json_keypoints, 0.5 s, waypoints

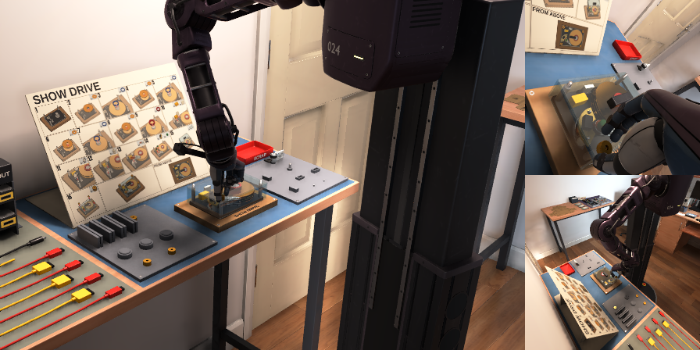R 138 -347 75, 0 0 -100, -74 -67 0, 21, tips 12 23 105, 20 56 106, 5 56 106, -9 34 56, -18 33 50. Base. Camera 859 833 754, -52 -74 -41, -83 55 6
{"arm": {"points": [137.5, -347.1, 194.9, 152.8, -333.6, 74.9, 122.6, -360.9, 74.9], "thumb": [12.2, 22.8, 105.1], "index": [20.1, 55.8, 105.6], "middle": [5.5, 56.4, 105.7], "ring": [-8.6, 34.1, 55.5], "little": [-18.1, 32.8, 50.2]}, "base": [0.0, 0.0, 0.000]}

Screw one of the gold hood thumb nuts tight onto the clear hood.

{"arm": {"points": [138.4, -344.8, 195.1, 150.1, -328.9, 75.0, 126.5, -362.4, 75.3], "thumb": [12.1, 22.9, 105.1], "index": [20.1, 55.7, 105.6], "middle": [5.5, 56.4, 105.8], "ring": [-8.6, 34.2, 55.0], "little": [-17.8, 32.8, 50.3]}, "base": [-0.1, 0.0, 0.000]}
